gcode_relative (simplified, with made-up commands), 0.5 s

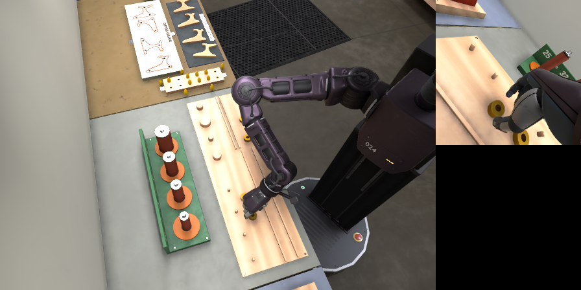R 438 -158 37, 0 0 -100, 99 -17 0, 25, tips 13 13 104, 13 65 105, 5 37 62, -8 34 55, -18 33 50. Base. Camera 761 17 1028, -35 -39 -85, -75 66 1

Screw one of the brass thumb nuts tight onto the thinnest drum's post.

G91 G1 X0.2 Y0.0 Z-20.5 A0.0 B0.0 C0.0 S15.0
M100 (thumb) 0.1 6.6 0.0
M100 (index) 0.0 -8.0 0.0
